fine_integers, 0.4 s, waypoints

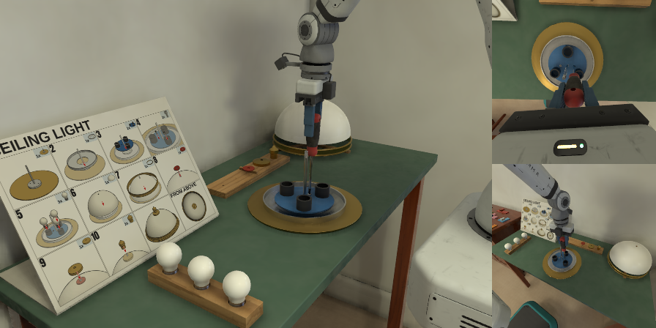R 526 -113 190, 1 0 -100, 20 -98 1, 31. Base. Camera -10 744 497, 61 -70 -37, -76 -65 -1
52600,-11320,18986,31218,3135,182,3105,0,0,0

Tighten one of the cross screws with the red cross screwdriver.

52566,-11302,19532,28500,13177,217,2147,-48,0,0
